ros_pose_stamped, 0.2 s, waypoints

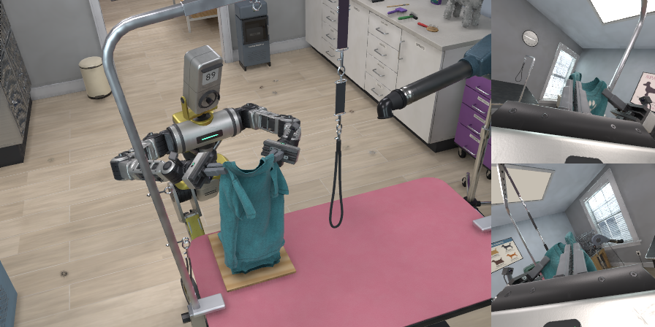R 692 -172 1379, 79 51 33, 59 -77 -23, 4. L 711 -21 1373, 66 -65 37, -74 -66 16, 4. Base. Camera 1774 -573 2189, -75 33 -57, 45 89 -8
right_pose: {position: {x: 0.6921, y: -0.1715, z: 1.3794}, orientation: {x: -0.573, y: -0.093, z: -0.746, w: 0.326}}
right_gripper: {position: 0.0040}
left_pose: {position: {x: 0.7109, y: -0.0213, z: 1.3726}, orientation: {x: 0.535, y: -0.166, z: 0.737, w: 0.378}}
left_gripper: {position: 0.0041}
base: {forward: 0.0000, left: 0.0000, turn_left: 0.000}

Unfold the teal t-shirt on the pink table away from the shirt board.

right_pose: {position: {x: 0.6917, y: -0.1713, z: 1.3796}, orientation: {x: -0.572, y: -0.094, z: -0.746, w: 0.327}}
right_gripper: {position: 0.0000}
left_pose: {position: {x: 0.7107, y: -0.0211, z: 1.3729}, orientation: {x: 0.534, y: -0.166, z: 0.737, w: 0.378}}
left_gripper: {position: 0.0053}
base: {forward: 0.0000, left: -0.0001, turn_left: 0.000}
